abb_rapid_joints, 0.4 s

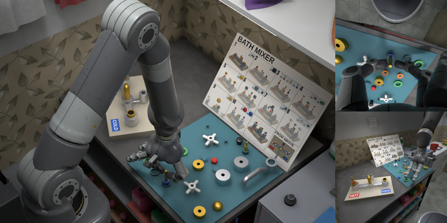R joints -1 36 6 131 -18 17 -86, 446 43 58, 0 0 -100, -19 98 0, 15, tips 0 -21 158, 30 125 157, 0 18 160, -30 125 157. Torso joints 879. Base. Camera -219 -719 1343, 47 53 -71, 75 -66 0
MoveAbsJ [-1.0,35.7,5.8,130.7,-18.0,16.7,-85.8], vmax, fine, tool0;
g_MoveTo 15.1;
Set_thumb [0.0,-20.6,157.9];
Set_index [30.3,124.6,157.1];
Set_middle [0.0,17.8,160.1];
Set_ring [-30.3,124.6,157.1];
Set_torso [879.1];
Set_base [0.0,0.0,0.0];

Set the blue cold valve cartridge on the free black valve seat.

g_MoveTo 4.4;
Set_thumb [0.0,-16.6,158.4];
Set_index [30.3,124.7,157.3];
Set_middle [0.0,12.2,160.2];
Set_ring [-30.3,124.7,157.4];
